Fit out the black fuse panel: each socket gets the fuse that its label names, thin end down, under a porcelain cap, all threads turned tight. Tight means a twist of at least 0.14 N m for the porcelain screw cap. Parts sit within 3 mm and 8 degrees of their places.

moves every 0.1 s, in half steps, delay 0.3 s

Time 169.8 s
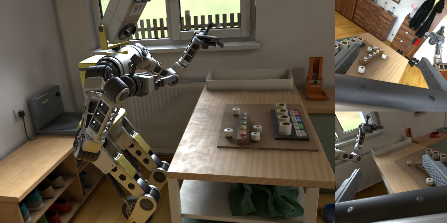C521 R488569520557507582582501443110e419623497 L550567653516507402404477483110e494618700

hold
R500494500 L500494500
R500482500e500482500 L500482500e500482500
R500466500e500464500 L500464500e500464500
R500452500e500454498 L500452500e502454500
R500448500e502452494 L500448500e504452502
R500454500e502456498 L500456500e502456502
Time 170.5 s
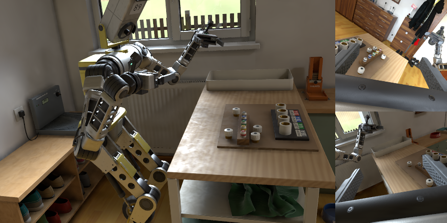C521 R488564520557507582582501443110e419619496 L550563653516507402404477483110e495614700

R500460500e500460500 L500460500e500460500
R500466500e498464504 L500468500e496464498
R500480500e496476508 L500480500e494474496
hold
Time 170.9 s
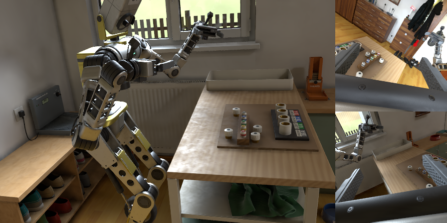C521 R488554520557507582582501443110e420609495 L550553653516507402404477483110e495605701

hold
hold
hold
hold
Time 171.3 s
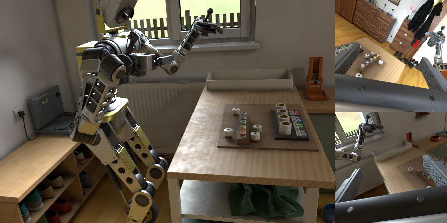C521 R488552520557507582582501443110e419606497 L550551653516507402404477483110e494602700

B500500497
B501500491
B502500482
B503500472
B503500463
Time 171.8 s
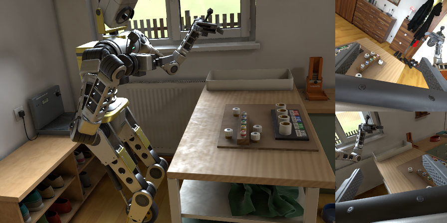C521 R487552520558507581582501442110e418606497 L550550652515507401404477484110e496602699

R498500498 L500500498 B504500455
B505500448
L502500498 B506500441
B506499435
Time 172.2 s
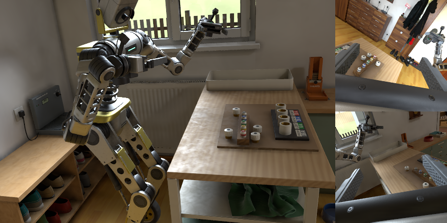C521 R480551514565507576576501435110e407606498 L555550640506507400403477492110e506602691

B506499429
R498500500 L498500498 B507499425
B507500422
B507500420
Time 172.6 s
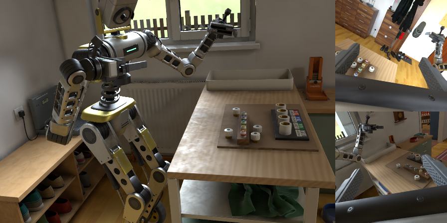C521 R464551505578507562562501422110e389606503 L561550615488507401403477510110e523601673

B507500419
B508499419
B508499420
B507499422
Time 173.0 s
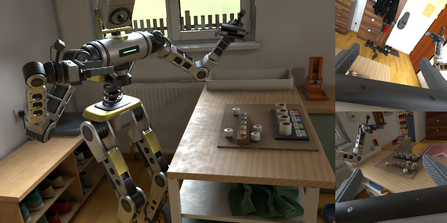C521 R444551499589507545545501411110e373606511 L562551586467507406408477530110e536602654

B506500426
B506500430
B506500435
B506499441
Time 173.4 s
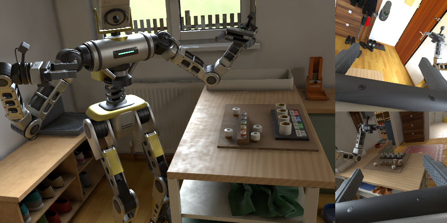C521 R417552497598507519519501402110e350606530 L554551549443507418419477554110e548602619

B505499448
B504500455
R502500500 L502500502 B503500463
B503500472
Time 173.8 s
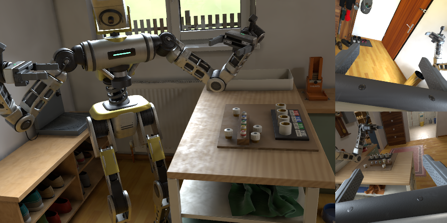C521 R398552500600507500500501400110e339606544 L542551525429507430431477569110e550602596

B502500482
B501500491
R502498500 L502500502
hold
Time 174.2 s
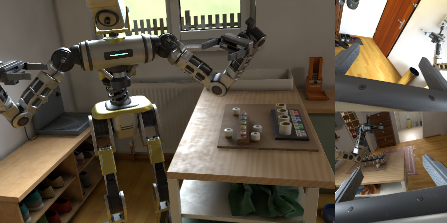C521 R389552503599507490490501401110e335606552 L535550513422507438438477575110e549602584

hold
hold
L502504502500498500460
L510522507506490496460
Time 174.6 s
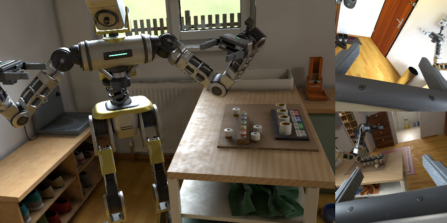C521 R388551503599507489489501401110e335606552 L534551513421507439439477576110e549602584

L519544513512482491460
L529568523517470487464
L539586528521462483500
L544594532523460481500e476532575
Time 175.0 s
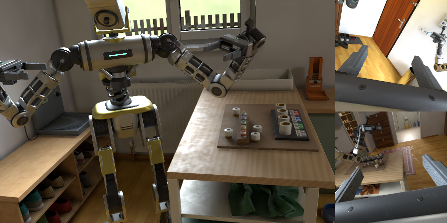C521 R388551503599507489489501401110e335606552 L535553513423509436436476573070e549602586

L544594532523460481500
L544594534523460483500
L546594536523460483500
L546594536525460483500
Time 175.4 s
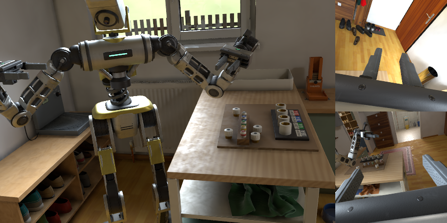C521 R388551503599507489489501401110e335605552 L543570519444527422417475551034e546609601

L546594534525460481500
L543598528523458481500e448522545
L539600518523458483500e448524533
L532602506523460483500e453520520
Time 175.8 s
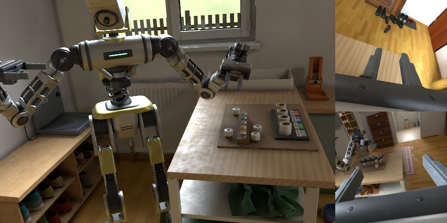C521 R388551503599507489489501401110e335605552 L554593528478549416403482515034e535615619

L528598497523462483500
L518578491515476487500
L509556488506490494500
L504530492
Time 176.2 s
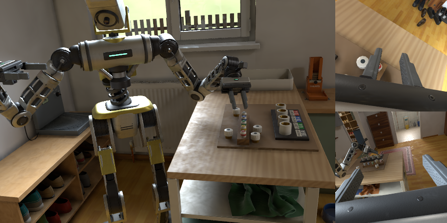C521 R388551503599507489489501401110e334606552 L562615531510564424402495483034e524620624

hold
hold
L500520502
L500538502
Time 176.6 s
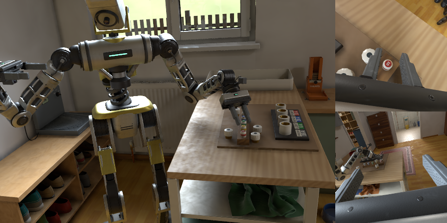C521 R388551503599507489489501401110e334606552 L564625529519567428403500475034e521621624

L498544500
L500538500
L500524500
hold
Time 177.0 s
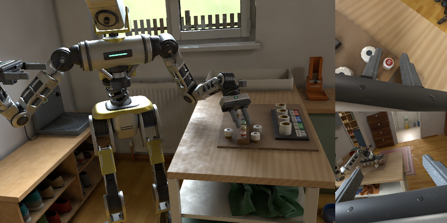C521 R388551503599507489489501401110e334606552 L564629529519567428403500475034e520622625

L500500500
hold
L500500500500500500480
hold
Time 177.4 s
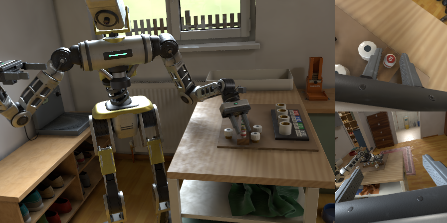C521 R388551503599507489489501401110e334606552 L564634529519567428403500475034e517622626

L500500500
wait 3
L500480500500500500490
L500456500
L504432504500498500500
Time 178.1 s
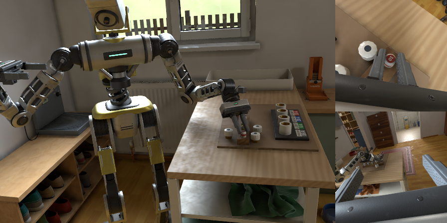C521 R388551503599507489489501401110e335606552 L564634529519567428403500475021e517622626

L513420511500494500500
L532426530500492500500e534486494
L551442551500492500500e524484509
L564468567500492500500e511486521
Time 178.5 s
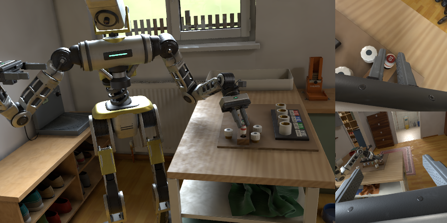C521 R388551503599507489489501401110e335606552 L564623530520567428404500474021e523620624

L570492575500492500500
L574502576500492500500
L574502576500492500500
L574502574500492500500
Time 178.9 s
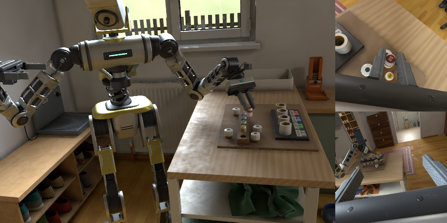C521 R388551503599507489489501401110e335606552 L575613542524567430405500468021e526617628

L572502574500490500500
L572502576502490500500
L572500576502490500500
L574502576500492500500e516484507
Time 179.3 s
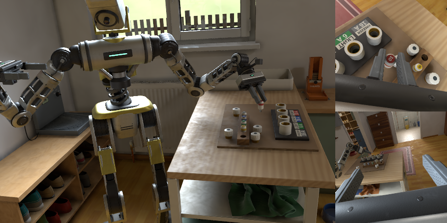C521 R388551503599507489489501401110e335606552 L591614558528567431407500462021e527614634

L574502576500492498500e520484503
L572504574500490498500
L568510571502490500500
L551522553
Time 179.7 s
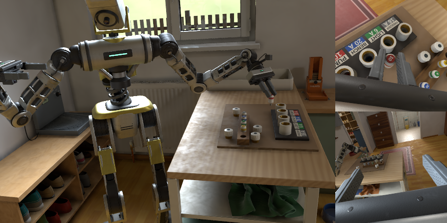C521 R388551503599507489489501401110e335605552 L607614575532567433410499457021e531610636

L532530532500496500500
L513522515
L502508504
hold
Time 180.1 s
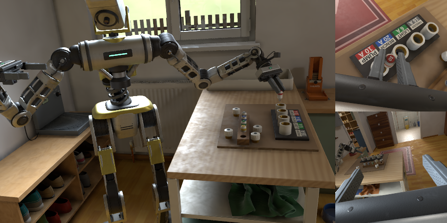C521 R388551503599507489489501401110e335606552 L619617589535567435412500452021e534607637

hold
L500520498
L500538498
L500544500
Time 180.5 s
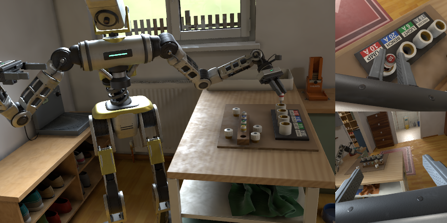C521 R388551503599507489489501401110e335605552 L620619590536567435413500451021e534608637

L500540500
L500532500
L500524500
L498514500
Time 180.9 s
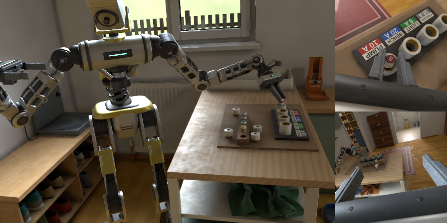C521 R388551503599507489489501401110e335605552 L620628590536567435413500451021e532610636

hold
hold
L500502500500500500513
hold
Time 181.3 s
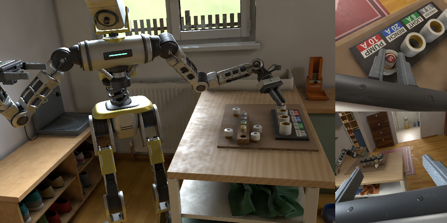C521 R388551503599507489489501401110e335605552 L620631590536567435413500451021e531610636

hold
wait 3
L500494500e502502496
L500482500e504500498
L496476498e502498502
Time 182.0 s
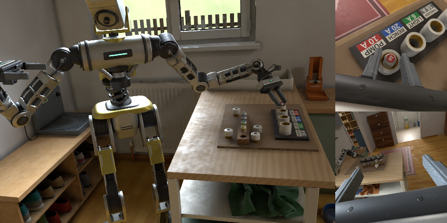C521 R388551503599507489489501401110e335605552 L620631590536567435413500451034e531611635

L490480495
L484490491
L477498489
L480506491
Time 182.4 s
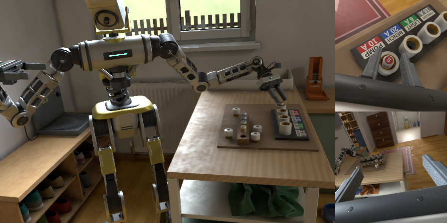C521 R388551503599507489489501401110e334606552 L619627589536567435413500451034e531611636

L490512495
L498516498
L502520500
L500528502
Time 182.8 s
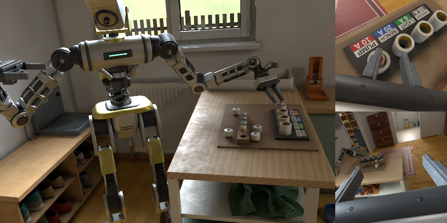C521 R388551503599507489489501401110e334606552 L616628587536567435413500451034e528612636

L498534502
L496536502
hold
L496532504
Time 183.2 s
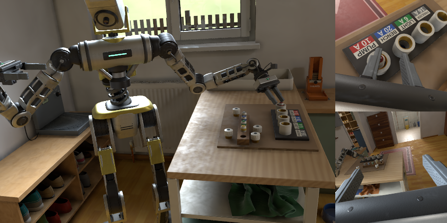C521 R388552503599507489489501401110e335606552 L616628587538565434413502451034e527613636

hold
hold
L496512502
L492490502
L474470495502502506500e498496506
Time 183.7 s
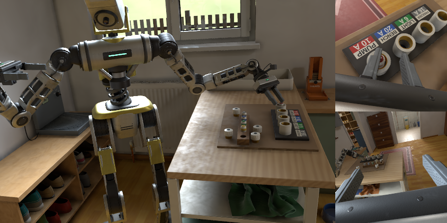C521 R388552503599507489489501401110e335606552 L616629587539564434413503451034e527613635

L449452487502506502500e484502509
L425470484502508502500
L413492480500510502500
L409502479500510502500
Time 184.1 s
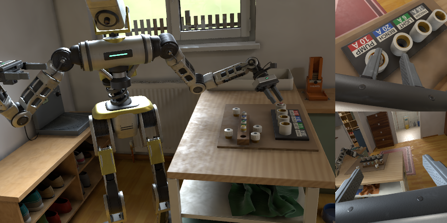C521 R388551503599507489489501401110e334605552 L612624586536567435412500452034e525613637

L407504479500510500500
L409506479500510500500e436518503
L413508480500510502500e438516501
L433514483500508502500
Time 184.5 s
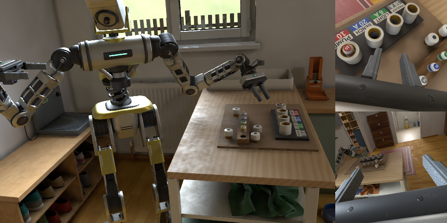C521 R388551503599507489489501401110e334605552 L593622582531568433409500458034e513617640

L457520490500506500500
L480514495
hold
hold
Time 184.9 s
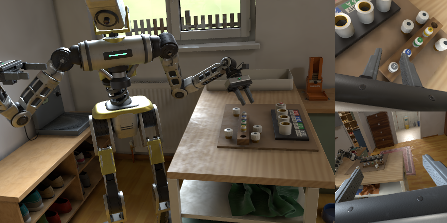C521 R388551503599507489489501401110e334605552 L577624578527568432407500464034e501619640

hold
hold
L500518500
L500536500
L500542500
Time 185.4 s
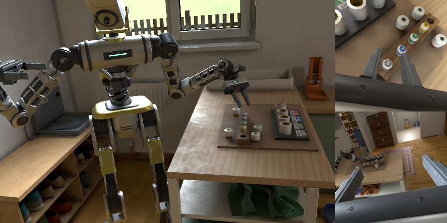C521 R388551503599507489489501401110e334605552 L575625578526568431407500464034e501619640

L500538500
L500524500
L500508500
hold
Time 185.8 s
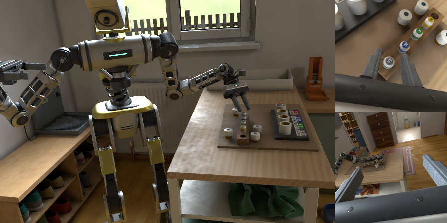C521 R388551503599507489489501401110e335606552 L575632578526568431407500464034e497620639

hold
L500500500500500500479
hold
hold
hold
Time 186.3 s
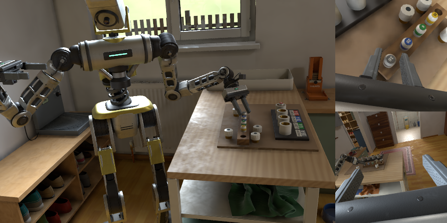C521 R388551503599507489489501401110e335606552 L575634578526568431407500464034e497620639

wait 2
L500478500
L502454500
L506428494e542492506
L511416483500502500500e562490501
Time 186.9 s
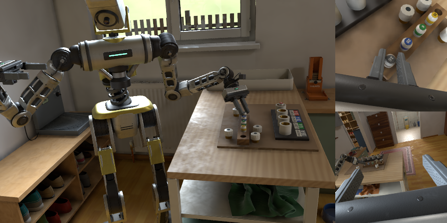C521 R388551503599507489489501401110e335606552 L575634578526568431407500464021e497620639

L530426458500504500500
L551450435
L562476421500502500490
L566494417500502500500
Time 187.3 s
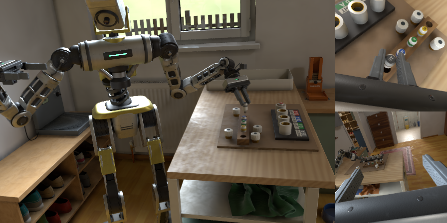C521 R388551503599507489489501401110e335606552 L577618575526568431406501465021e510618640

L566500415
L568502412498502500500e571482442
L568506412e565480437
L564512419500502498500e555476441
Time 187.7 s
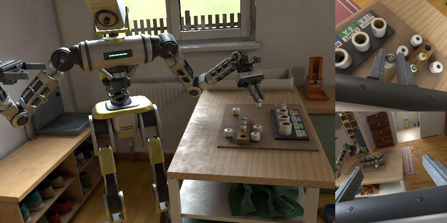C521 R388551503599507489489501401110e334606552 L591614558524568431405500467021e530614631

L547524440
L530532462
L513524481
hold
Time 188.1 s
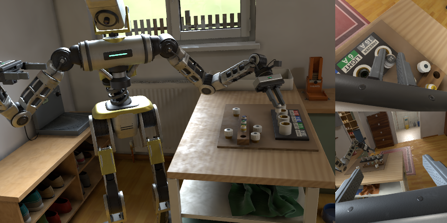C521 R388551503599507489489501401110e335605552 L605615540523568430405500469021e542609619

hold
hold
L500520500
L500538500
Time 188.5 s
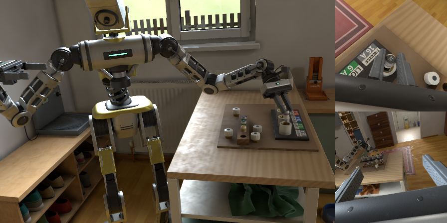C521 R388551503599507489489501401110e335605552 L608619537523568430405500469021e543609617

L500544500
L500540500
L498532500
L498522500
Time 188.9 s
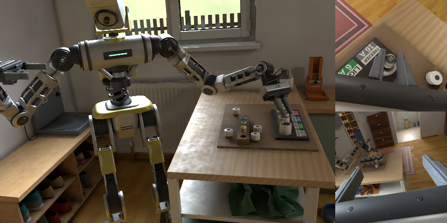C521 R388551503599507489489501401110e335605552 L608624537523568430405500469021e541611617

L500512500
L500506500
hold
hold
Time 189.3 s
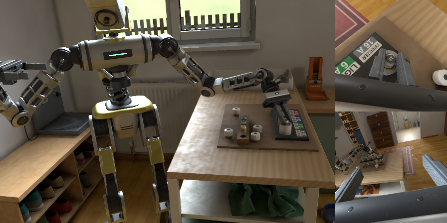C521 R388551503599507489489501401110e335605552 L607631537523568430405500469021e539612617

L500500500500500500513
hold
hold
hold
hold
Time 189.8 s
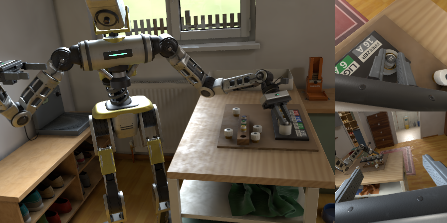C521 R388551503599507489489501401110e335605552 L608631537523568430405500469034e539612617

hold
L500494500
L500482500
L496476500
L488480499
L482488495
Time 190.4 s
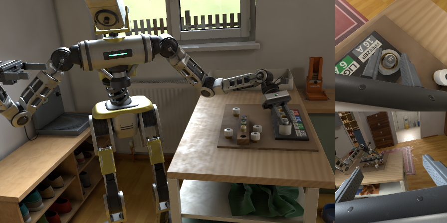C521 R388551503599507489489501401110e335605552 L607630537523568430405500469034e540612618

L478498493e488512499
L480506495
L490510497
L498516500
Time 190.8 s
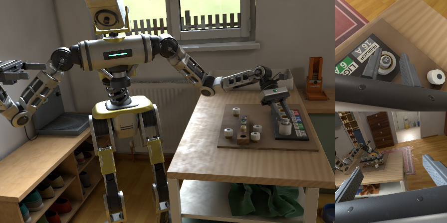C521 R388551503599507489489501401110e335606552 L604626536523568430405501469034e539613618

L500524500
L498530500
L498536502
L498536502
